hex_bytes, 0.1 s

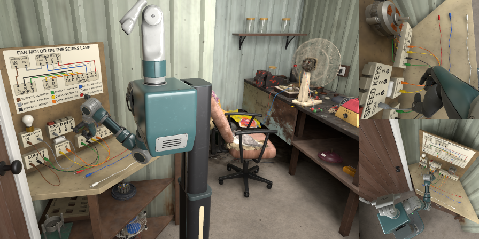R -522 537 1209, -80 59 3, 49 64 60, 13, tips 17 27 106, 17 67 108, 7 43 74, -10 40 66, -21 39 60. Base. Camera 1520, 0 35 94, 100 0 0

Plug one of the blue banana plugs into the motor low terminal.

83493875F799833846DC4800800800800800800800800800800800800800800800800800800
